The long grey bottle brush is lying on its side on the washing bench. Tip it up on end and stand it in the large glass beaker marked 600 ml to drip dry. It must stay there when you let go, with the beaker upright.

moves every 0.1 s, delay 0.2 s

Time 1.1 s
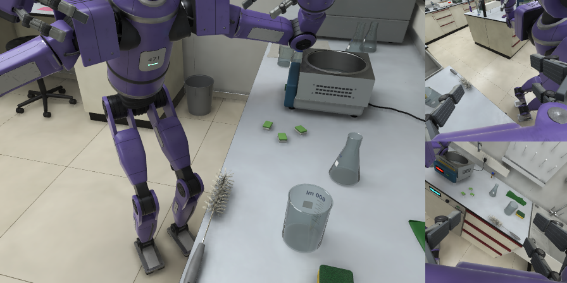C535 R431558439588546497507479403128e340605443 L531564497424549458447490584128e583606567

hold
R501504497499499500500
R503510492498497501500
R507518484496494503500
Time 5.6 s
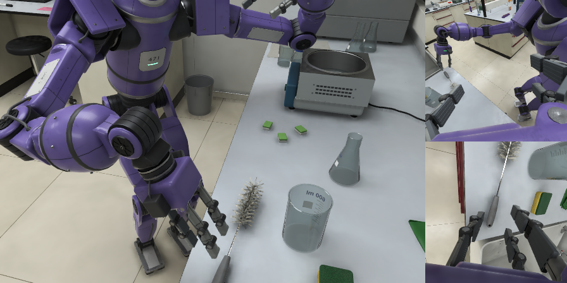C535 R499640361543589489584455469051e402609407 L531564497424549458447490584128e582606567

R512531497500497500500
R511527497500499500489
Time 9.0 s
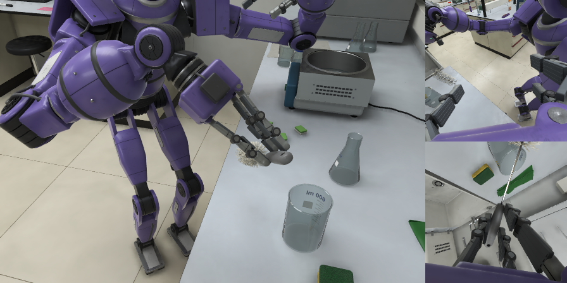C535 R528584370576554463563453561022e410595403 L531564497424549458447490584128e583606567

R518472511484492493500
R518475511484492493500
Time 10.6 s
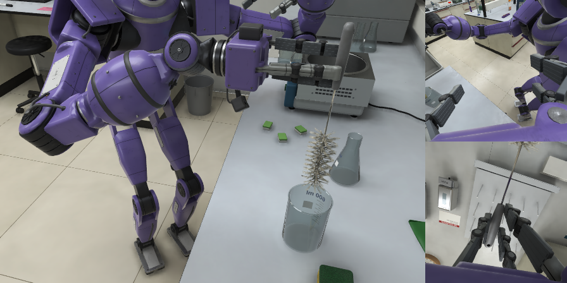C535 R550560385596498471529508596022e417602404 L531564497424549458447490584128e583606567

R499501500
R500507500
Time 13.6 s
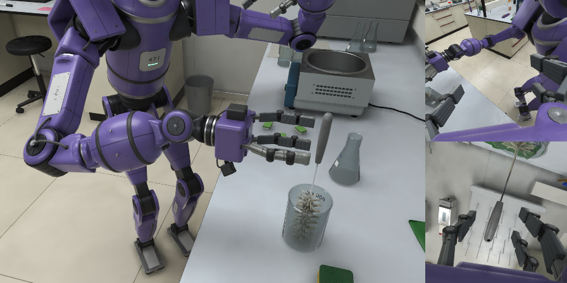C535 R542600388596499472528507596098e403627415 L531564497424549458447490584128e582606567

R462504520501498504500
R472504516501498504500
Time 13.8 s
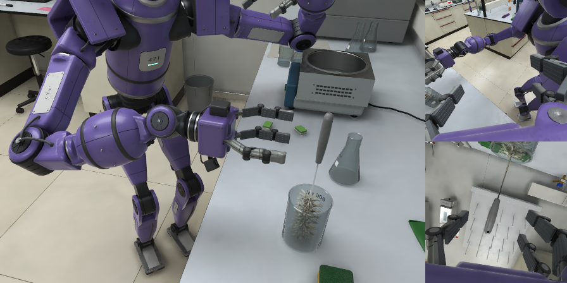C535 R532600392596502473527507596123e393625416 L531564497424549458447490584128e583606567

R482503511
R492502506500499501500
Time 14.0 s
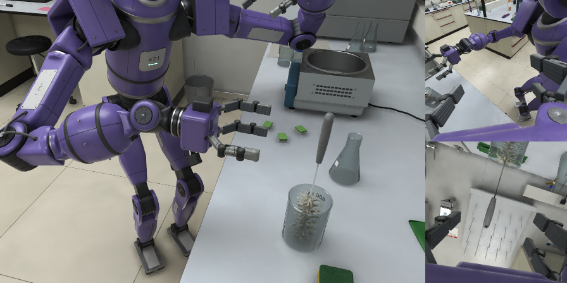C535 R526601396597505474525507596128e386623417 L531564497424549458447490584128e583606567

hold
R500500500
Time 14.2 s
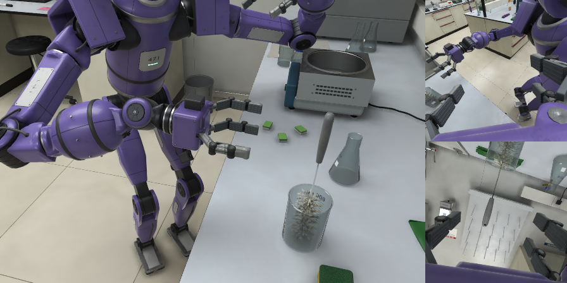C535 R523602397597506475525507597128e383622418 L531564497424549458447490584128e583606567

hold
hold
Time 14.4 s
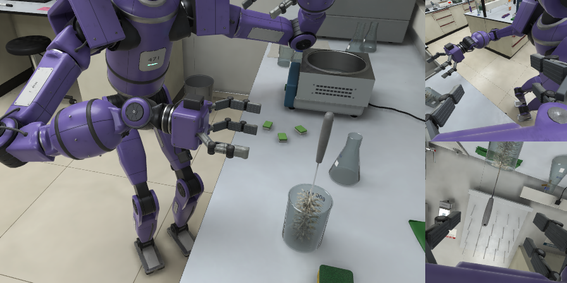C535 R523602397597506475524507597128e383622418 L531564497424549458447490584128e582606567

hold
hold
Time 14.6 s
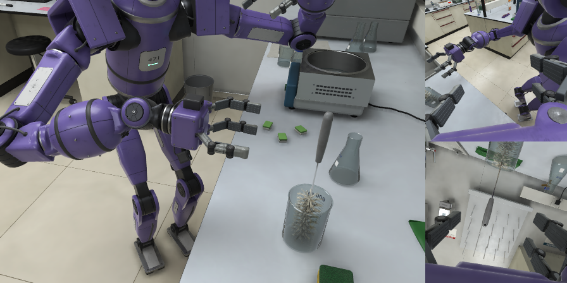C535 R523602397597506475524507597128e383622418 L531564497424549458447490584128e583606567

hold
hold
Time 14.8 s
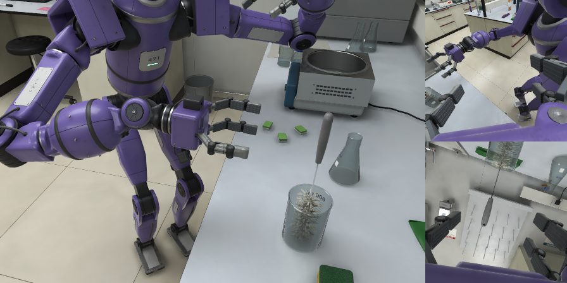C535 R523602397597506475524507597128e383622418 L531564497424549458447490584128e583606567

hold
hold
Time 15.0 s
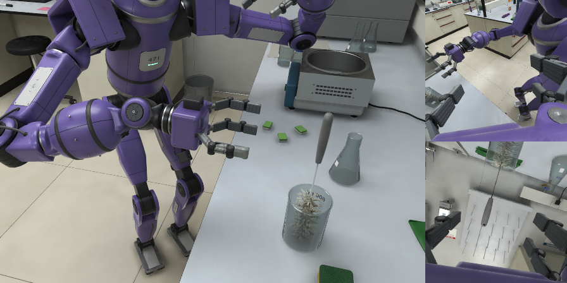C535 R523602397597506475524507597128e383622418 L531564497424549458447490584128e583606567

hold
hold
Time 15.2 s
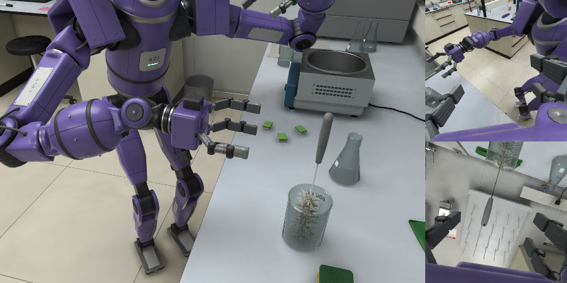C535 R523602397597506475524507597128e383622418 L531564497424549458447490584128e583606567

hold
hold
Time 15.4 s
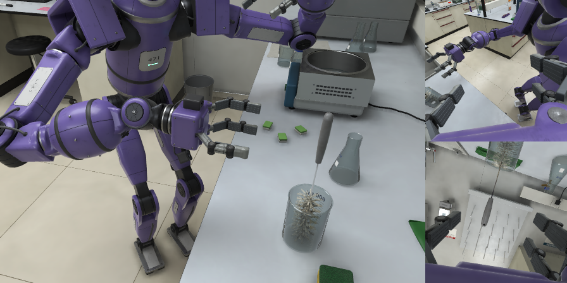C535 R523602397597506475524507597128e383622418 L531564497424549458447490584128e583606567

done
